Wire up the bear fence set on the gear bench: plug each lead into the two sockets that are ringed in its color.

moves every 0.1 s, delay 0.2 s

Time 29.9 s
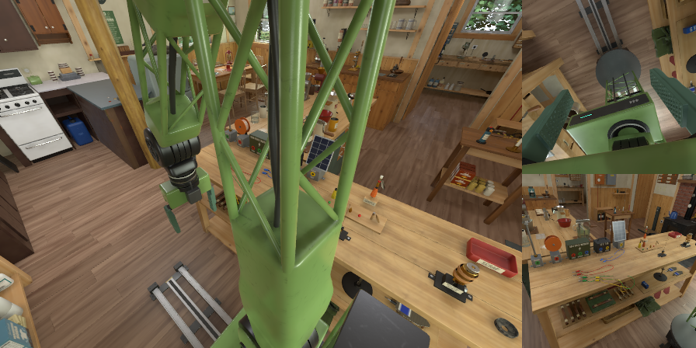C538 R454618348500600500574500567104e502465294 E451538

hold
B501500497
B503500491
B506500481
B510500471
B513501462
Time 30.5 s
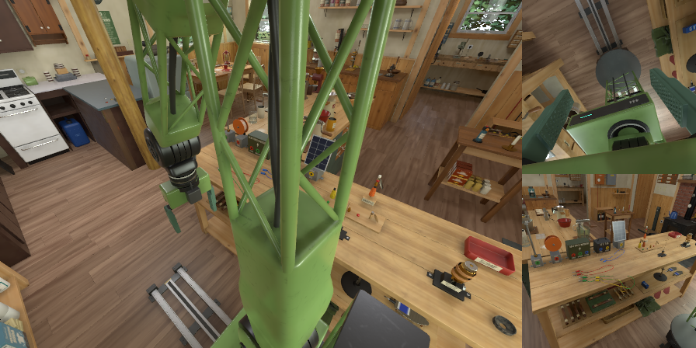C538 R454618349500600500574500567104e502465293 E451538

B516502454
B518502446
B521502439
B524504433
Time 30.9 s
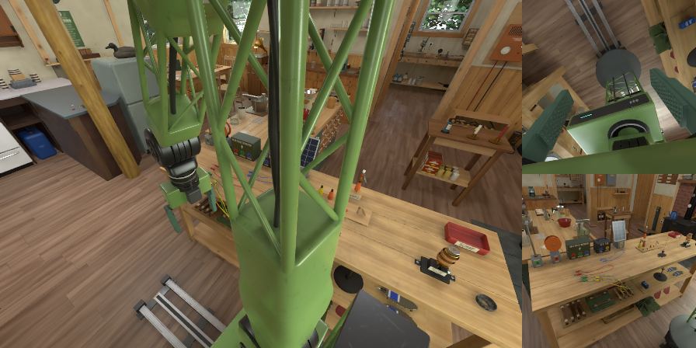C538 R454618349500600500574500567104e503465293 E451538

B526506428
B527508424
B527510421
B527511420
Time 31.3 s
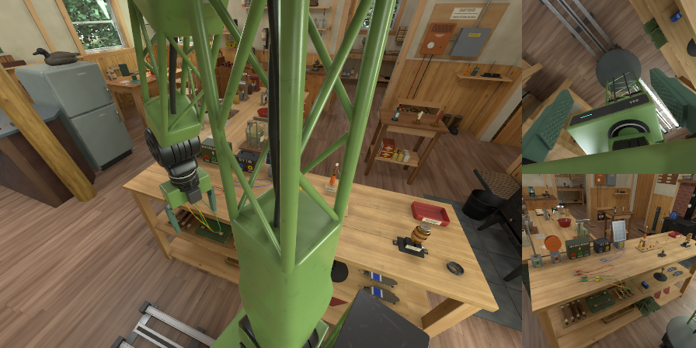C538 R454618348500600500574500567104e503465293 E451538

B527513419
B526515419
B525516421
B522517425
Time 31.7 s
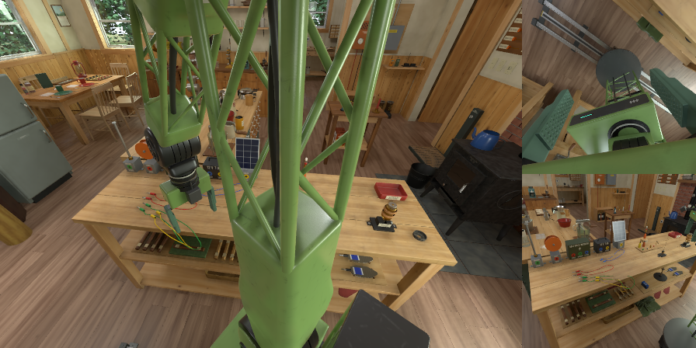C538 R453618348500600499574500567104e503465293 E451538

B520517429
B518516433
B515516439
B512514446
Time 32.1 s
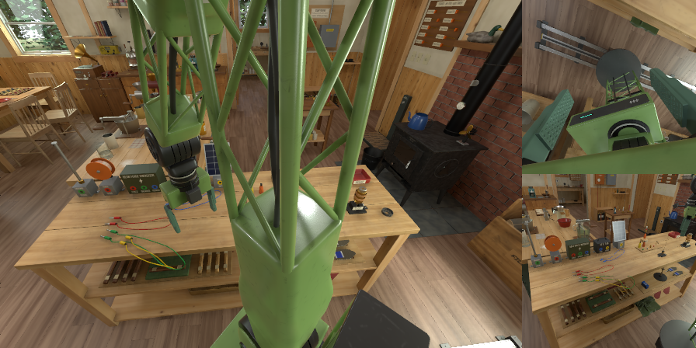C538 R453617349500600500574500567104e503465294 E451538

B509512454
B507510462
B506508471
B503506481
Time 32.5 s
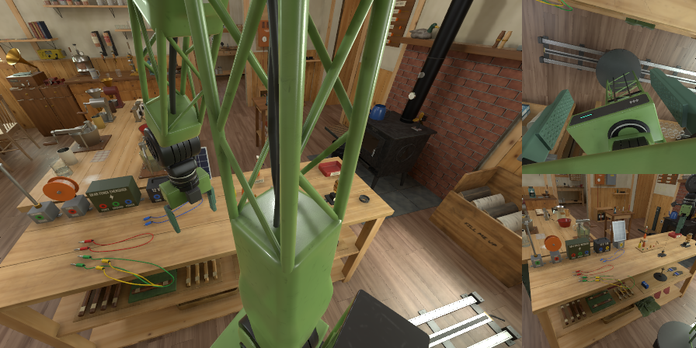C538 R453618348500600500574500567104e502465293 E451538

B501503491
hold
hold
hold
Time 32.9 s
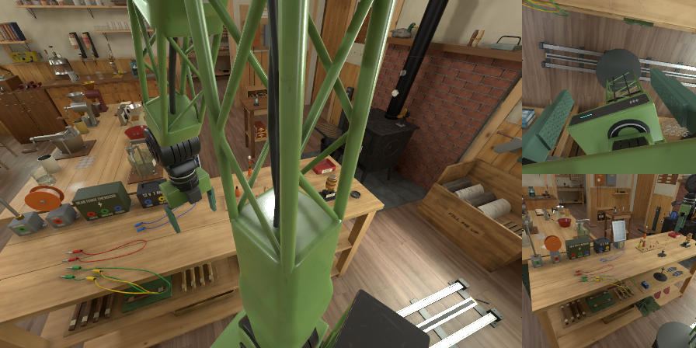C538 R453617348500600500574500567104e502465294 E451538

hold
E510500
E534500
E568500
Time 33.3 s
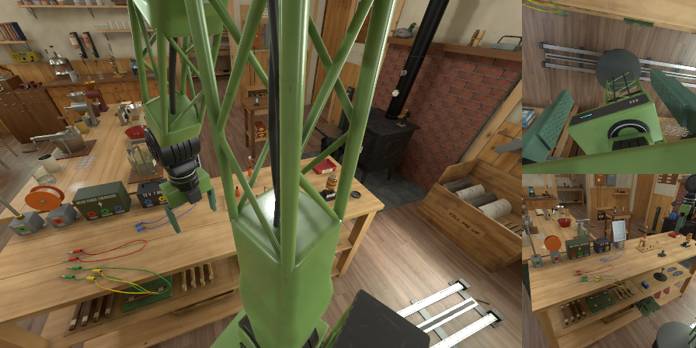C538 R454618349500600500574500567104e502465294 E451538

E599500
E619500
E622500
E607500
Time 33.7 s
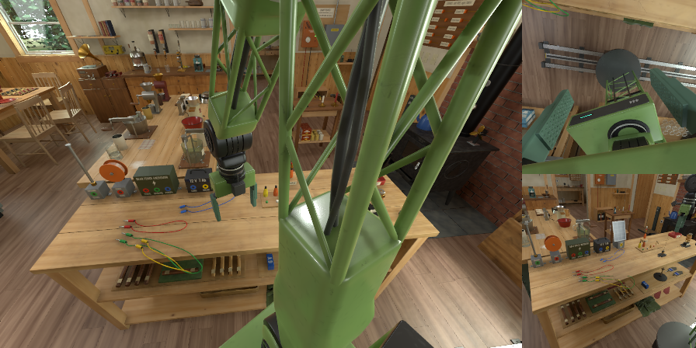C538 R490618357500600500590500543104e521465290 E468538

E576500
hold
hold
hold
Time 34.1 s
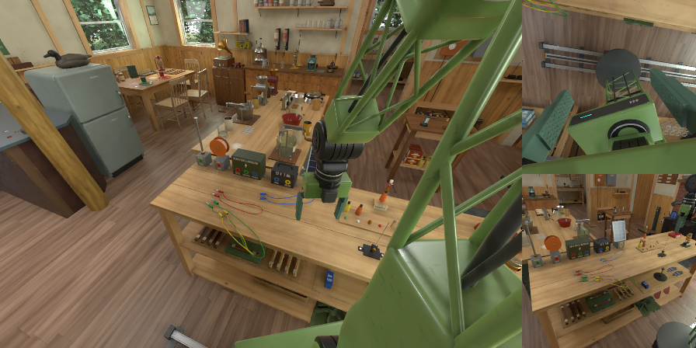C538 R545618349500600500600500501104e544465276 E492538

hold
hold
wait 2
R498502509500500500460
R496504520500500500460
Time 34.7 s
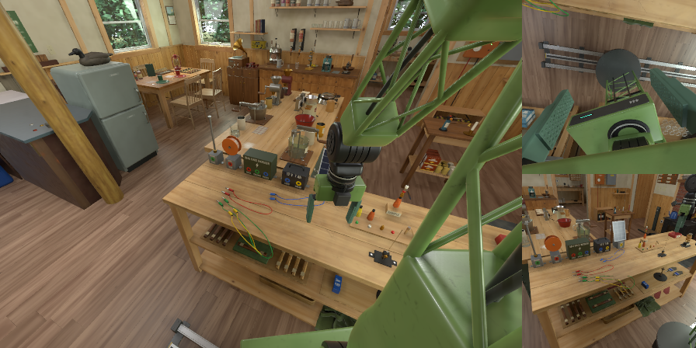C538 R549618347500600500600500497104e546465274 E494538

R494507537500500500460
R491510550500499500460
R489512560501494500460
R488513564503489500460
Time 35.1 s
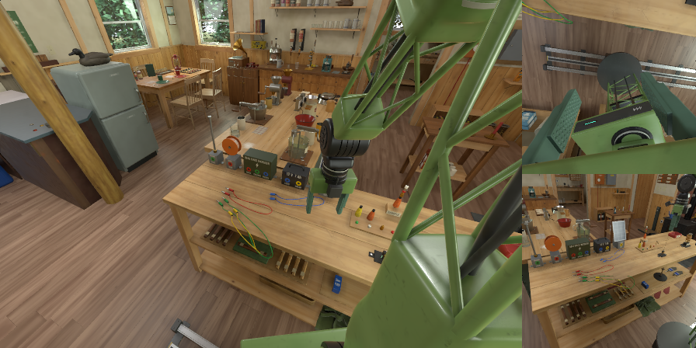C538 R547620359500600500600500497073e546466284 E494538

R489512564505483501500
R489512565506479501500
R488512566507475502500
R486511564508473503500
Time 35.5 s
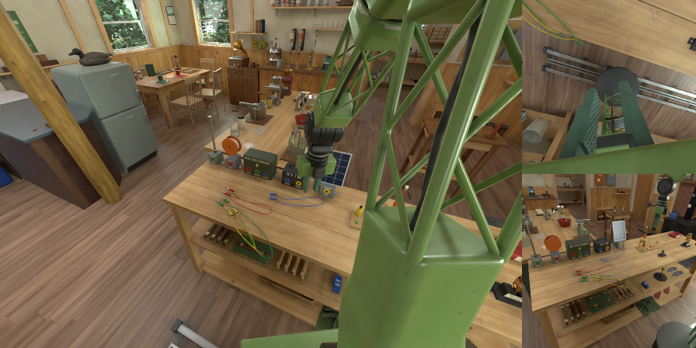C538 R542625386499600503599500516026e545471309 E494538

R487510560508473503500
R488510557507473503500
R488510554506474504500
R489509552506474505500
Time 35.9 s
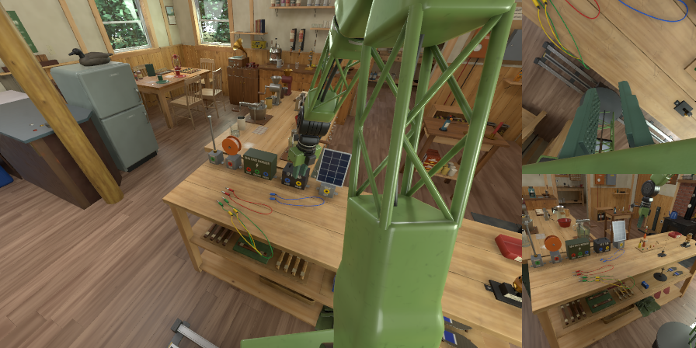C538 R537630413493599511585500553026e544478329 E494538

R489509552506474506500
R487509555505474506500
R486511559505473506500
R486511561504473507500
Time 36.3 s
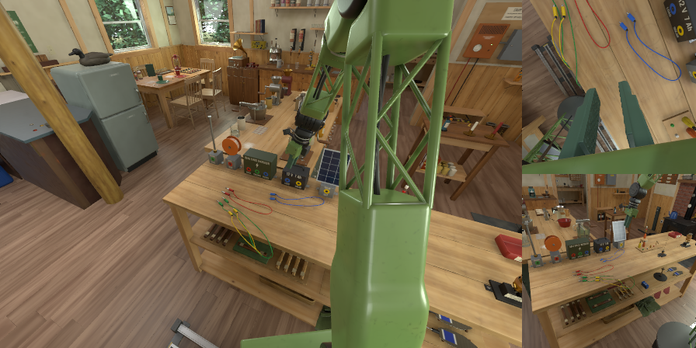C538 R531634436480597514559501581026e545486347 E494538

R487511560503475507500
R487511558502478506500
R488510553502482505500
R491507539502488503500
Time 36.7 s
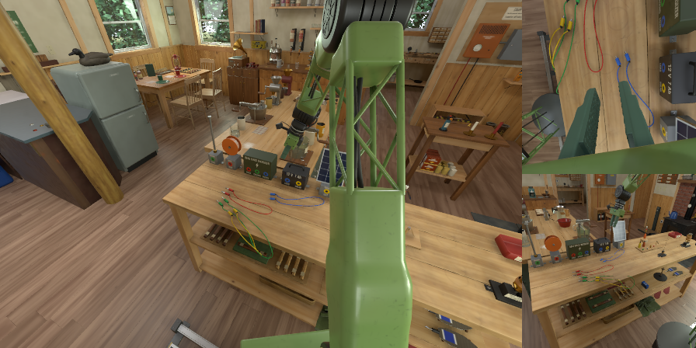C538 R526639461467594507524501597026e546500368 E494538

R495504524501494502500
R498500511501498501500
R500500504
hold
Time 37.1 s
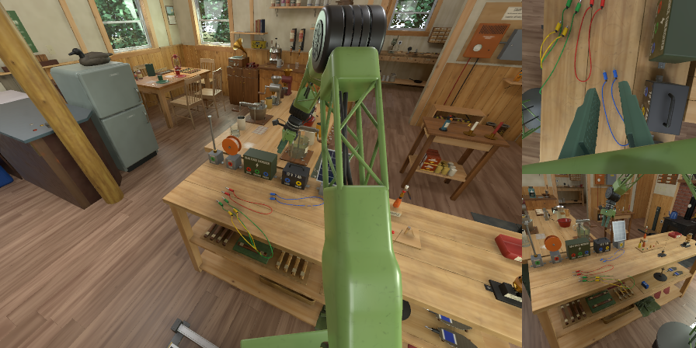C538 R522642476463593503509500600026e546512383 E494538

hold
hold
R500502500
R500506500e500507500
R500512500e500513500
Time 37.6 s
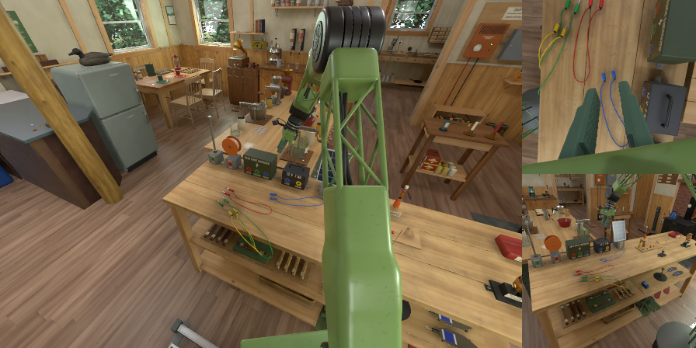C538 R522642477463593503509500600026e546512383 E494538

R500517500e500517500
R500519500e500519500
R500524500e500522501
R500526500e500523502
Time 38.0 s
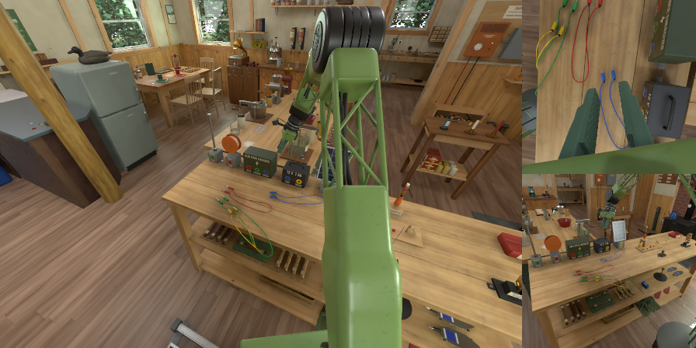C538 R522642477463593503509500600026e546513383 E494538

R500523500e500522501
R500522500e500521501
R500520500e500520500
R500520500e500520500
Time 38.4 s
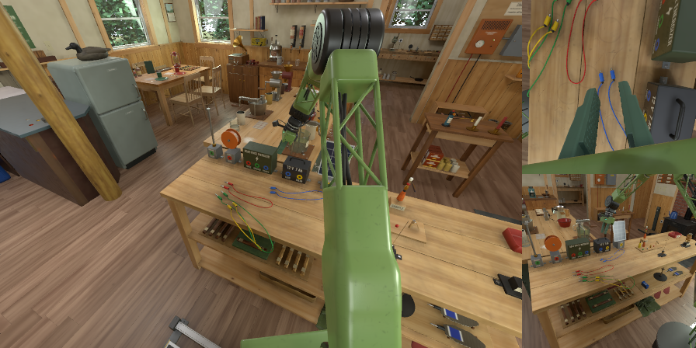C538 R522643477463593503509500600026e546513384 E494538

R500519500e500520499
R500520500e500521500
R500521500e500521500
R500520500e500521500
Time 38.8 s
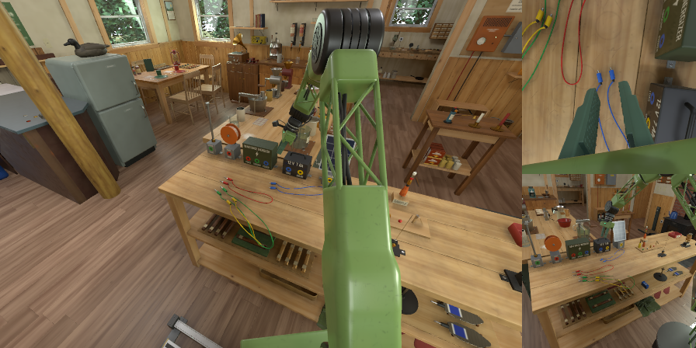C538 R522643477463593504509500600026e546513384 E494538

R500521500e500521500
R500520500e500521500
R500521500e500521500
R500521500e500521500
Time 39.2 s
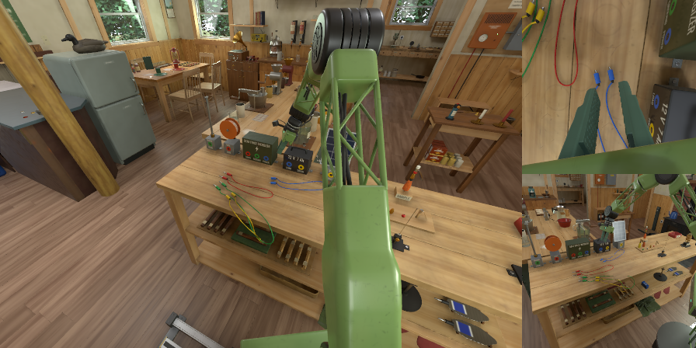C538 R522643477463593504509500600026e546513384 E494538

R500521500e500521500
R500521500e500521500
R500521500e500521500
R500521500e500521500
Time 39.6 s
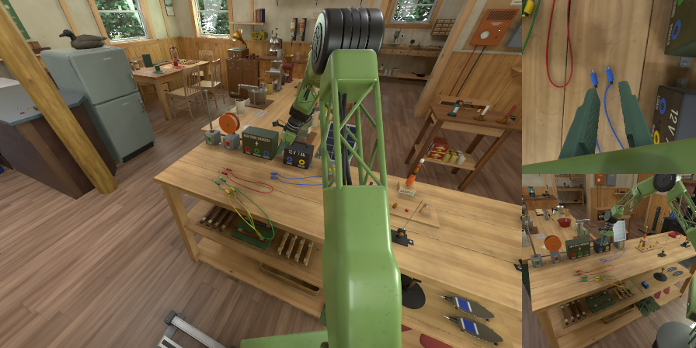C538 R522643477463593503509500600026e546513384 E494538

R500521500e500521500
R500521500e500521500
R500521500e500521500
R500519499e500520499
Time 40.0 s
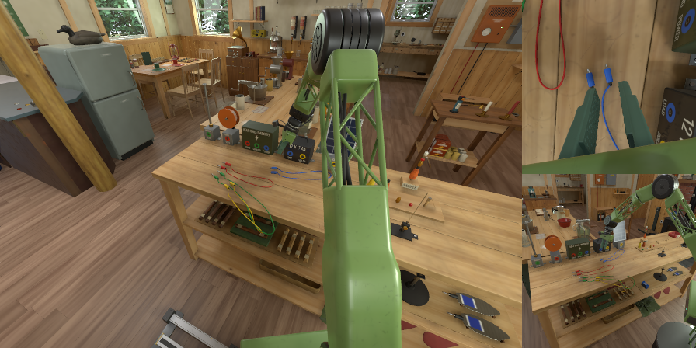C538 R522643477463593504509500600026e546513384 E494538

R500516500e500519498
R500512500e500516498
R500508500e500510499
hold
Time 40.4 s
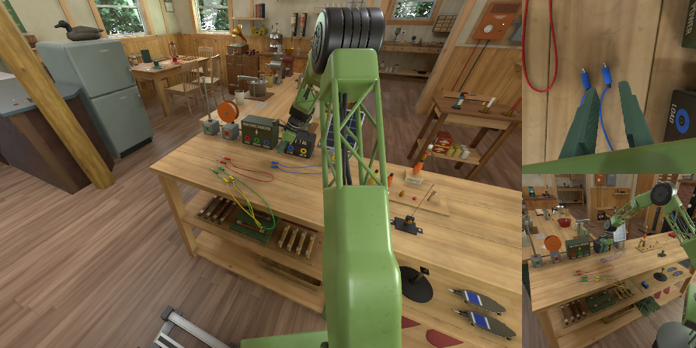C538 R522643477463593504509500600026e546513383 E494538

hold
hold
hold
R498506499
R496512498
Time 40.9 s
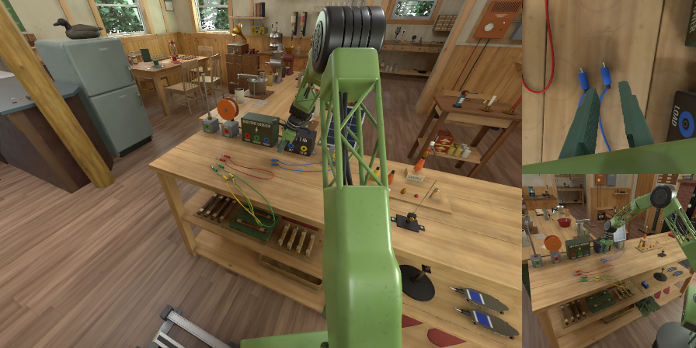C538 R522642477463593503509500600026e546512383 E494538

R492522498
R491528498
R492527499
R496521499
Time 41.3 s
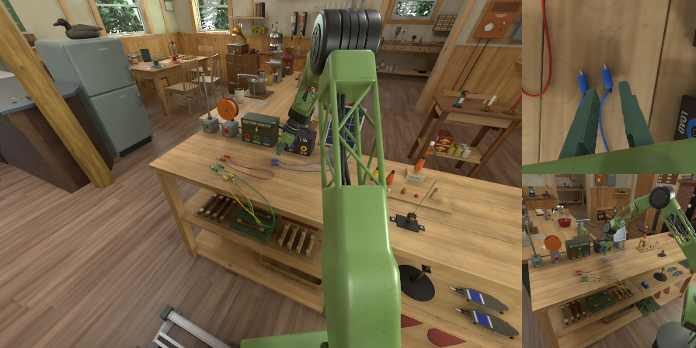C538 R521647476463593504509500600026e545514385 E494538

R497514499
R498511500500500500491
hold
hold
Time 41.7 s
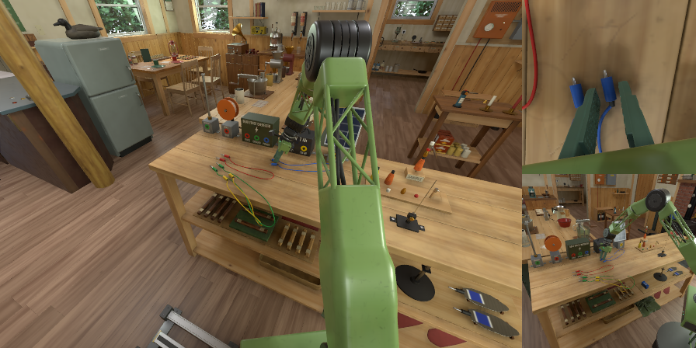C538 R518656476463593503509500600026e543518389 E494538

hold
R500501501500500500492
R500501501500500500483
R500501500
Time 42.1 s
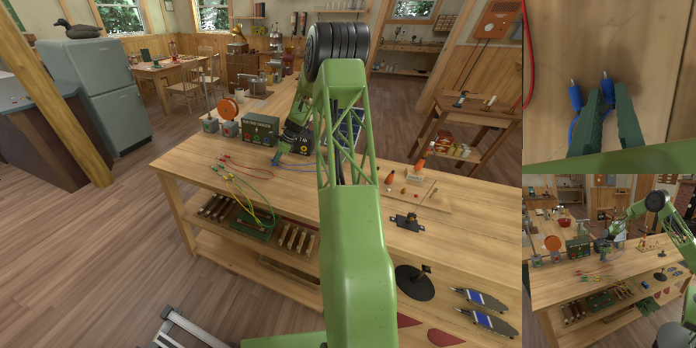C538 R518657476463593503509500600017e543519390 E494538

R500501500
R500500500
R500495500
R500489500500502500500
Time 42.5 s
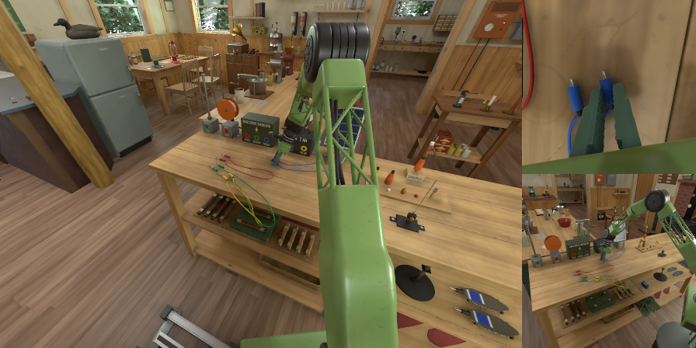C538 R518657476463593503509500600012e543519390 E494538

R500483501500511500500
R501481503500521500500
R502481503500528500500
R504483503500532500500
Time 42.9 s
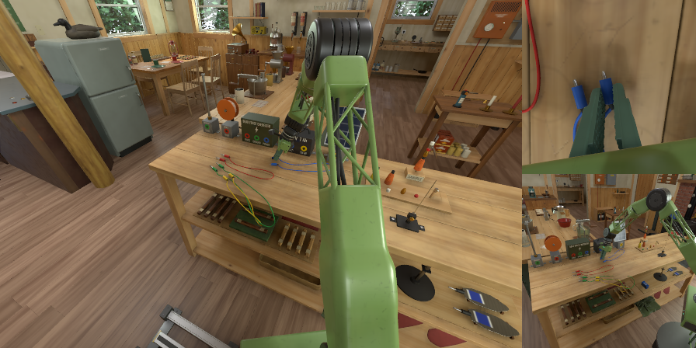C538 R518653476463593506516500599012e543516387 E494538

R505485504500535500500
R507487503500535500500
R509490502500531500500
R512494501500528500500
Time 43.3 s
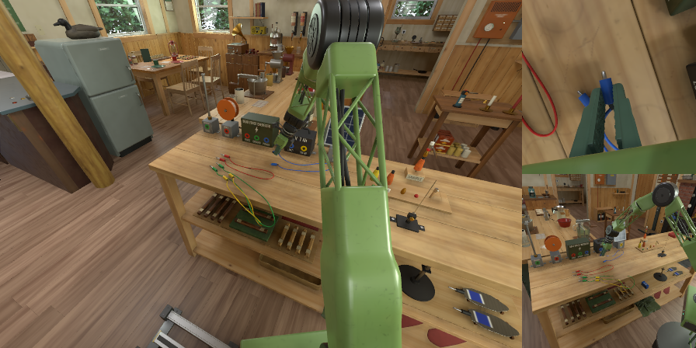C538 R520646477469593522559500581012e542509379 E494538

R512497501500526500500
R511499500500523500500
R510500500500522499500
R510502501500521499500
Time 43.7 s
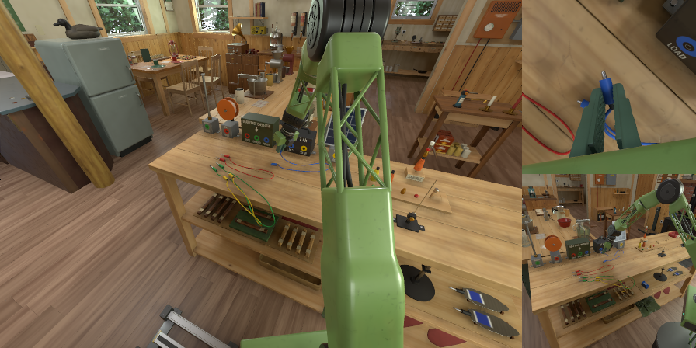C538 R524643478481593533587501549012e540504374 E494538

R509503502500519500500
R509503503500518500500
R509503503500519500500
R509503503500519500500
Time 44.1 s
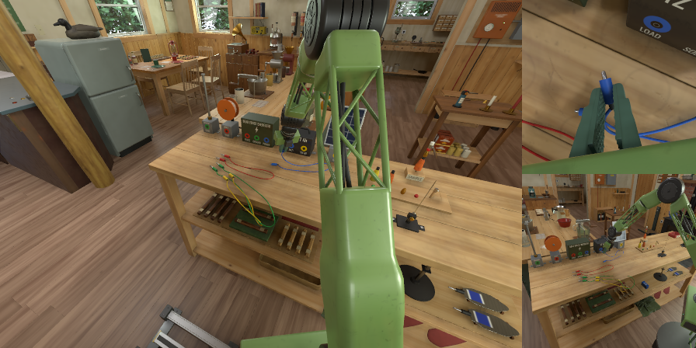C538 R528643478492593537598500520012e539503373 E494538

R509504504500518500500
R509504505500519500500
R510505506500521500500
R510505506500521500500
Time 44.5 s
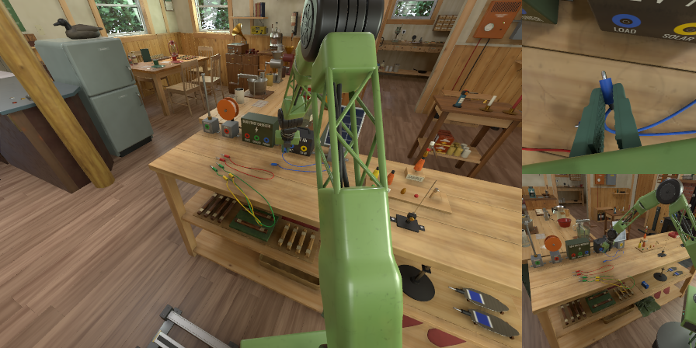C538 R532645480502593538600500493012e537505374 E494538

R508505506500518500500
R506504505500513500500
R504503504500507500500
hold
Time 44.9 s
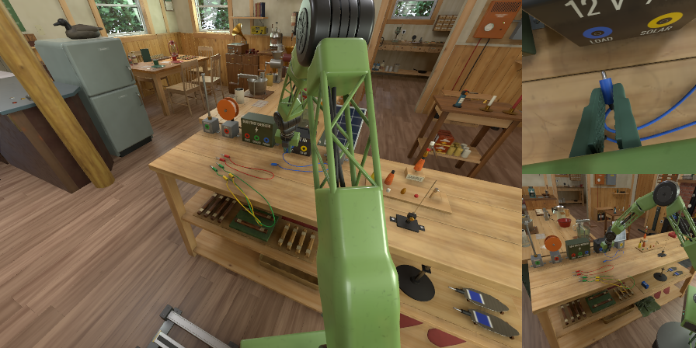C538 R536647482513593535593500464012e535508377 E494538

hold
hold
R499500504500501500500
R500501509
R502502514
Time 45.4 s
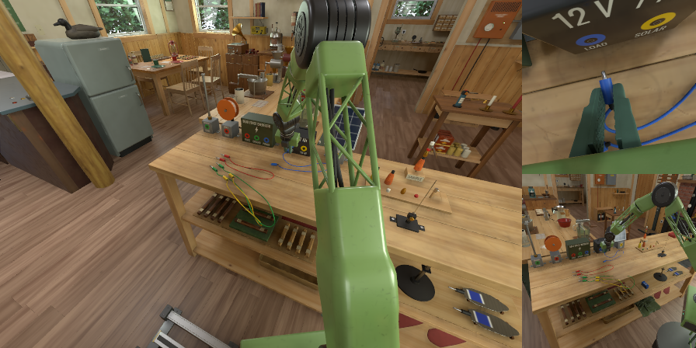C538 R537647483515593534591500458012e535509379 E494538

R505501516
R505500514
R505500511
R504499509
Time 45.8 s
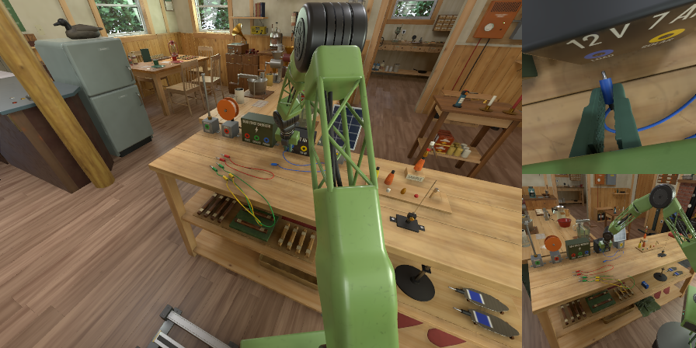C538 R538648489516593534591500458012e536512382 E494538

R504500508
R504500508
R505500510500500499500
R504500510
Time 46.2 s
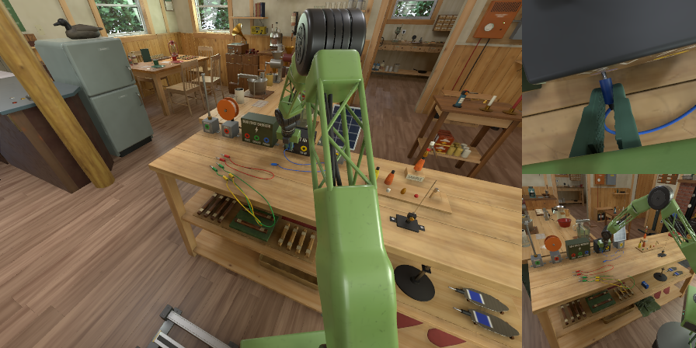C538 R540648493516593534591500458012e537514384 E494538

R504500509501500500500
hold
R503500509
hold
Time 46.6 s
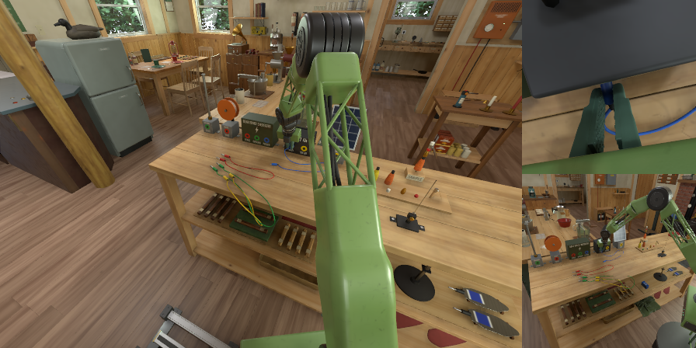C538 R541648495516593532590499457012e537515386 E494538

hold
R501500504
R499500500
R499500499
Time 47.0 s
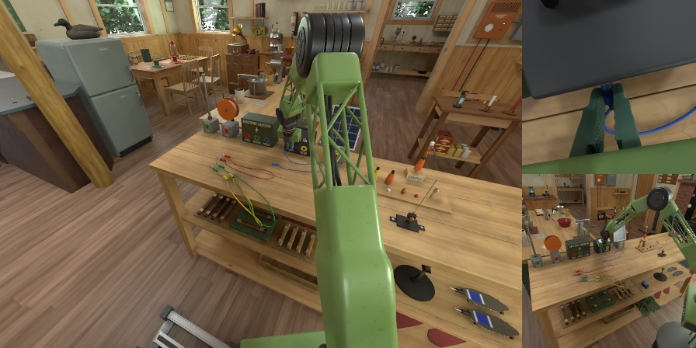C538 R541648494516593532590499457012e537515386 E494538

hold
hold
hold
R500500499500500500514
hold
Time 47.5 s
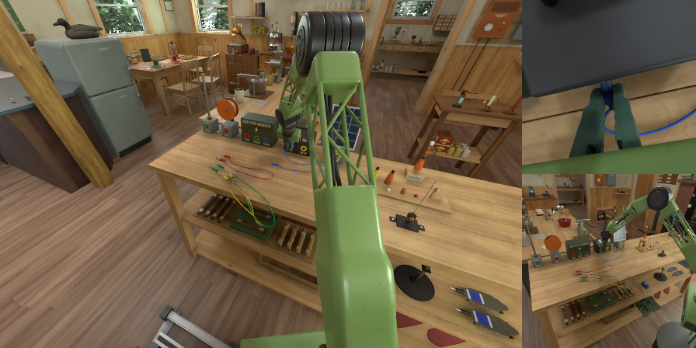C538 R541648494516593534591500457012e537514385 E494538

hold
R500500500
R500499500
R499492498
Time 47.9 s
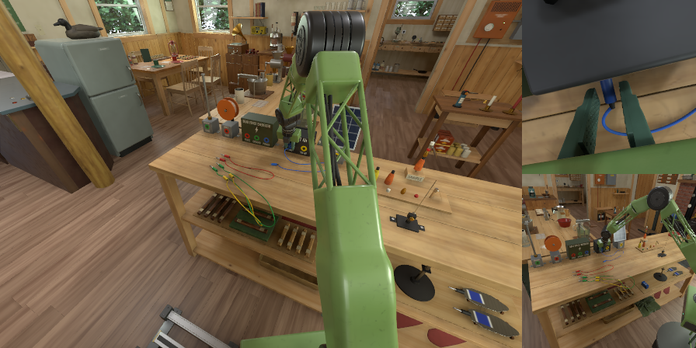C538 R541648494516593534591500457027e537514385 E494538

R498484496500499500500
R495481493500490500500
R492484491500481500500
R491487489500477500500
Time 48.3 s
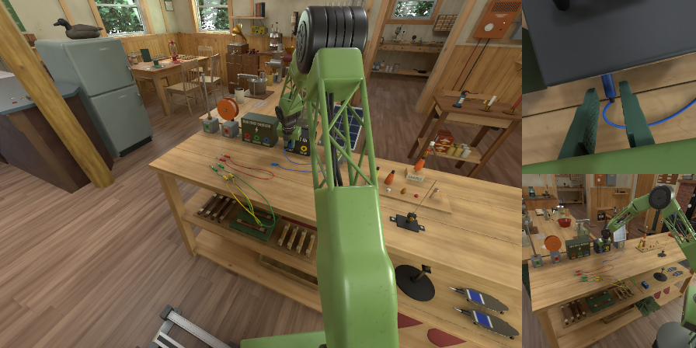C538 R540643493515593534592500460027e537512383 E494538

R491494490500478500500
R491499490500479500500
R490501490500479500500
R491502490499478500500
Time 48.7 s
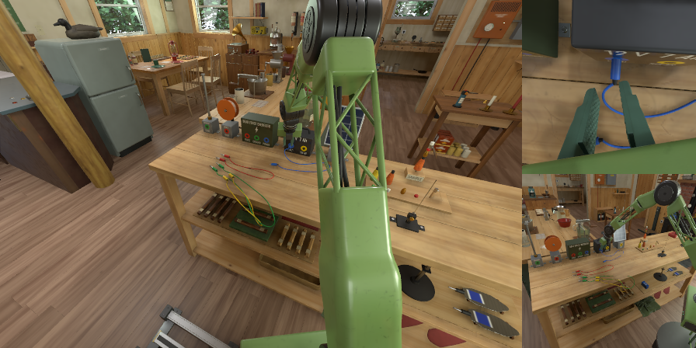C538 R536639489504593537600500491027e539507377 E494538

R492502491499479500500
R492502491500479500500
R491502490500478500500
R492502490500478501500
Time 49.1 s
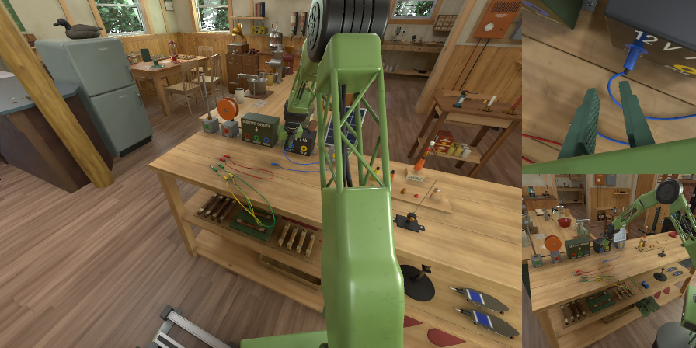C538 R532640484492593536597499522027e541505375 E494538

R492503491500478501500
R492503489500475500500
R490504488500473500500
R490505486500471500500
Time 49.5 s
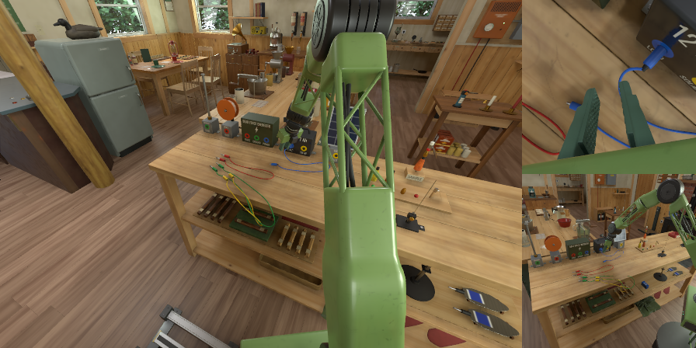C538 R529641480480593532585500553027e543505374 E494538

R490507484500468500500
R489509483500465500500
R488511481499465500500
R489512481499468500500
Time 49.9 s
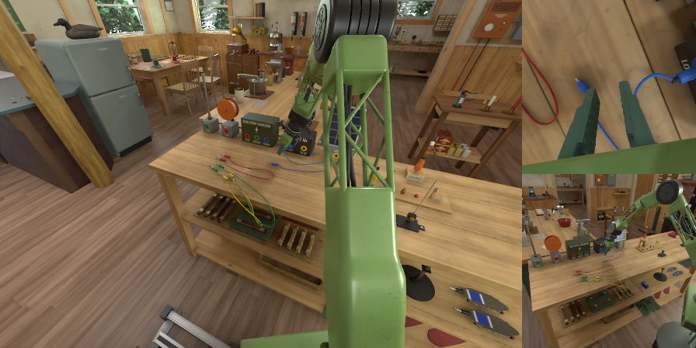C538 R524644474469593520553499585027e544506376 E494538

R492510485500477500500
R495506490500486500500
R497503495
hold
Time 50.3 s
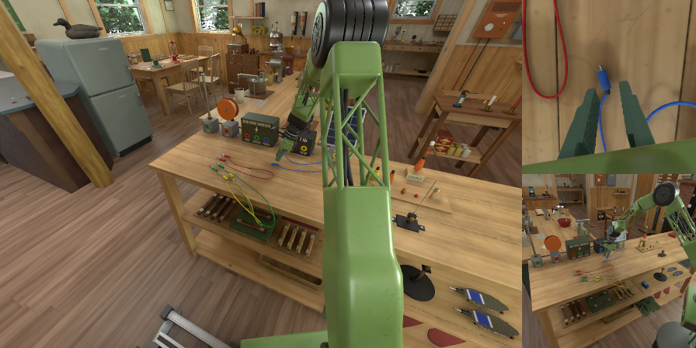C538 R520648467464593506514500599027e544509379 E494538

hold
R497505500500499501497
R494511500500498501500
R493517500
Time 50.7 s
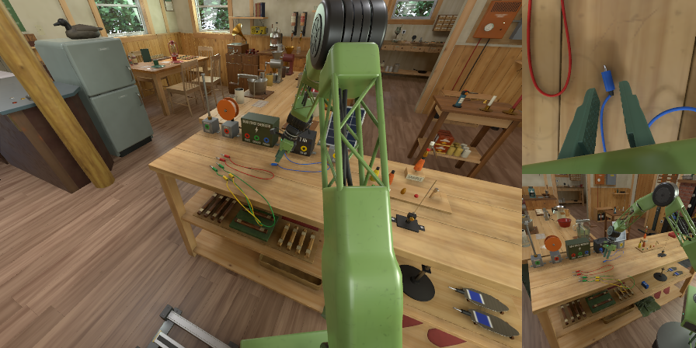C538 R519649466463593504511500599027e544509380 E494538

R493519500500499500500
R495516500
R498511500500500500493
hold
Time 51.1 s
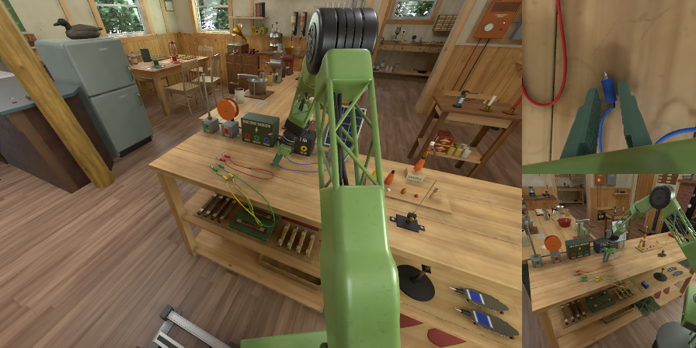C538 R516656466462593503509500600024e543513383 E494538

R500503500500500500482
hold
hold
R500502500
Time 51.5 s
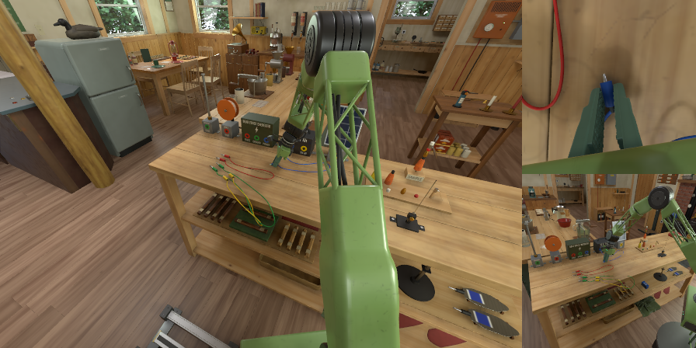C538 R516657466462593503509500600013e542514385 E494538

R500501500
R500496500
R500488501500501500500
R499478503500510500500
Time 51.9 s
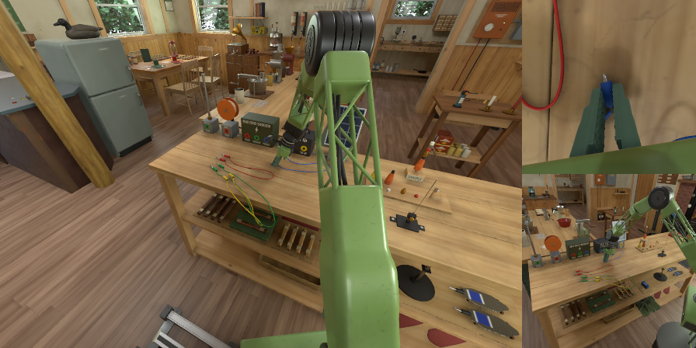C538 R516657466462593503509500600012e542514385 E494538

R498473505500520500500
R494474511500528500500
R491479517500533500500
R489487519500533500500
